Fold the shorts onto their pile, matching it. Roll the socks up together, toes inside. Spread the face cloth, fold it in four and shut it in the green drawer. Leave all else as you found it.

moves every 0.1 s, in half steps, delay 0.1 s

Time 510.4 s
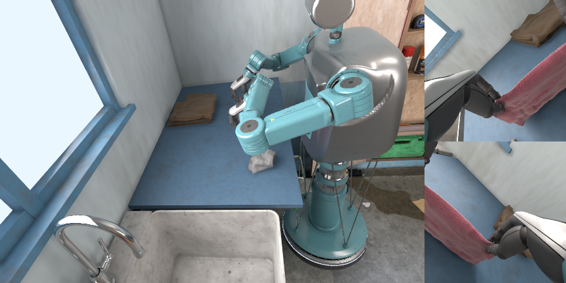C538 R509661535500600500400500509001t515534625i522550626m504550625e571641590 L504662480500600500600500491000t515466625i521449626m503452625e513621406

R470514503499500496500 L470514503501500496500
R466512504499500496500 L466514504501500496500
R466512504499500496500 L466512504499500496500
R466514504499500496500 L466514504499500496500
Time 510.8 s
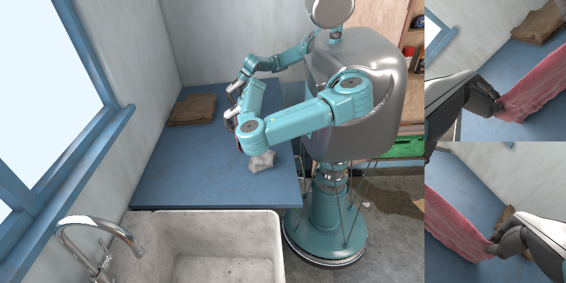C538 R503665536503600499400503509001t515534625i522550626m504550625e569642588 L498665481503600500600497491000t515466625i521449626m503452625e513621405

R466516504501500494500 L467516506501500494500
R466518504 L464518504
R464520504499500496500 L466522504499500496500
R467524506499500496500 L468524504499500496500
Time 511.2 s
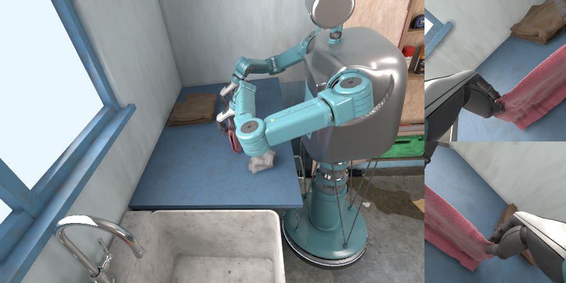C538 R496668537507600500401507509001t515534625i522550626m504550625e565643585 L491668482507600500599493491000t515466625i521449626m503452625e513621406

R468526504499500496500 L468524504499500496500
R470526503499500496500 L468526504499500496500
R470526503499500496500 L470526505501500496500
R472526505499500496500 L474528505501500494500
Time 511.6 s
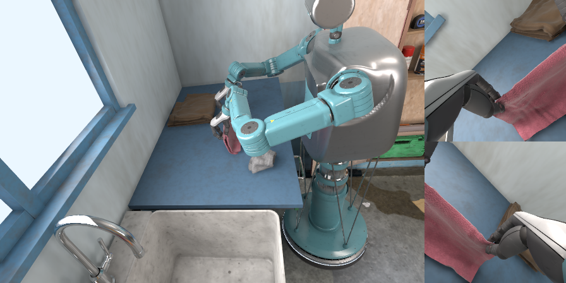C538 R489674537510599499401510509001t515534625i522550626m504550625e562644582 L484674482510599499599490491000t515466625i521449626m503452625e514623408

R474528503499500496500 L474528503
R476530504501500496500 L476528502499500496500
R478530502499500496500 L478530502499500496500
R480528504499500496500 L480530504499500496500
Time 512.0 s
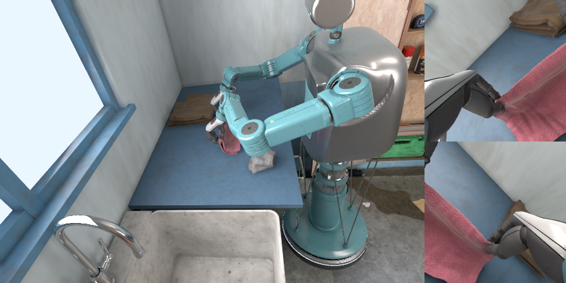C538 R483680538514599499401514509001t515534625i522550626m504550625e559645578 L479680483514599499599486491000t515466625i521450626m503452625e514626410

R482528503 L482528503
R484528503500500498500 L484526503
R488526502 L486526501500500498500
R490524500 L488526500
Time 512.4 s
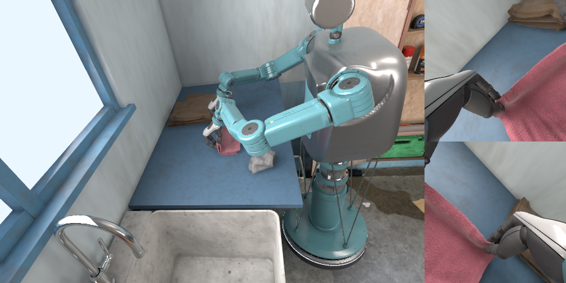C538 R480686539516599498402516508001t515534625i522550626m504550625e557646576 L475686484516599498598484491000t515466625i521450626m503452625e515628413

R490522500 L492522501
R494514501502500498500 L496512501
L498504500
hold
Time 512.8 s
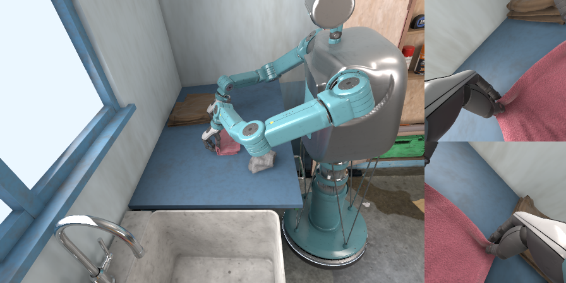C538 R478690539517598498402517508001t515534625i522550626m504550625e557647574 L473690484517599498598483491000t515466625i521450626m503452625e516630414

hold
R502500500t505543478i496472485 L502498500t506457478m503512493
R504498499t504532486i497483491m501495495 Lt504468486i498517491m502504496
R504498501t501508496i499504498m500510499 L504498499t501492496i500496499m501489500
R504498501t500490499i499519500m500519500 L504498501t500510499i500482500m500482500
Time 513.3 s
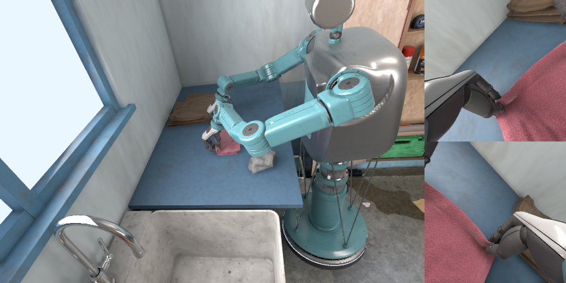C538 R478690539517598499402517508002t515534625i522550626m504550625e557647574 L473690484517599498598483491001t515466625i521449626m503452625e516630414

Rt500486499i499520500 L504498501t500514500i499480500m501479501
R504498499t500483500i499520499m500515500 L504498499t500517501i499480499m501483501
R504498499t500492500i500508499m500506500 L504498499t500508500i500492499m501492500
R504498499t500498501i500502500 L504498499t500502500i500499500m500498500
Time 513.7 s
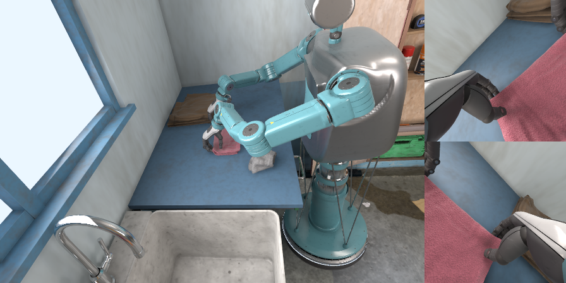C538 R479690539517598499402517508031t515524624i521570625m504569625e557647574 L474690484517599498598483491031t515476624i521430626m504430625e516630414

R504498499t500501501i500498501 L504498499t500499500
R504498501 L504498499
R504498501 L504498499
R504500499 L504498499
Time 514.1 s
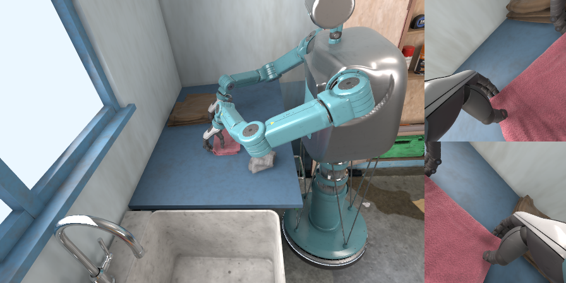C538 R480689539517598499402517508035t515522625i521572625m504572625e558647575 L475689484517599498598483491035t515478624i521428626m504428625e516630413

hold
hold
R500498500
hold
hold
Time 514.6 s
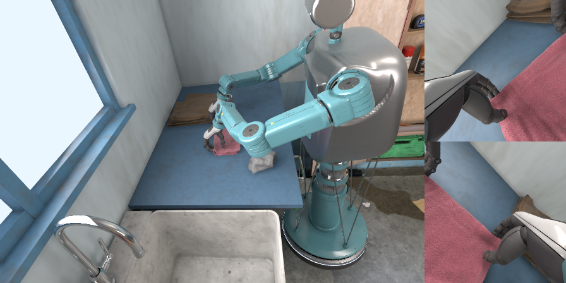C538 R480689539518598499402518508035t515522625i521571626m504572625e558647575 L475689484517599498598483491035t515478624i521429626m504428625e516630413

hold
R500492500498500502500t500495500i500506500m500505501 L500492500t500505500i500494500m500495500
R500484500t500489500i500511500m500511501 L500484500500500502500t500511500i500489500m500489500
R500482500500500502500t500485500i500515500m500515500 L500482500t500512500i500488500m500488500
